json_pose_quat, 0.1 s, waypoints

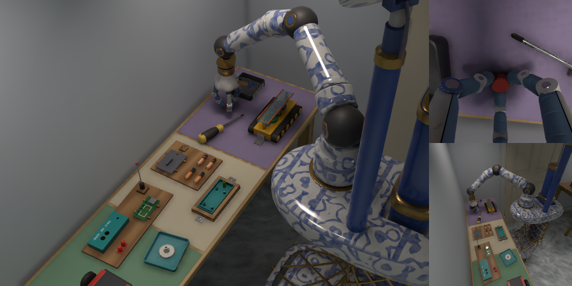R 569 -215 783, 0 1 -100, 35 94 1, 23, tips 0 -19 146, 17 9 147, -17 9 147. Base. Camera -288 1042 2102, 42 -57 -70, -84 -55 -6
{"arm": {"position": [0.569, -0.215, 0.783], "rotation": [0.002, -0.177, -0.984, -0.003], "gripper": 0.023, "thumb": [0.000, -0.019, 0.146], "index": [0.017, 0.009, 0.147], "middle": [-0.017, 0.009, 0.147]}, "base": [0.000, 0.000, 0.000]}

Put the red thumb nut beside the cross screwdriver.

{"arm": {"rotation": [0.002, -0.175, -0.985, -0.003], "gripper": 0.028, "thumb": [0.000, -0.022, 0.146], "index": [0.019, 0.010, 0.147], "middle": [-0.019, 0.010, 0.147]}, "base": [0.000, -0.001, 0.000]}
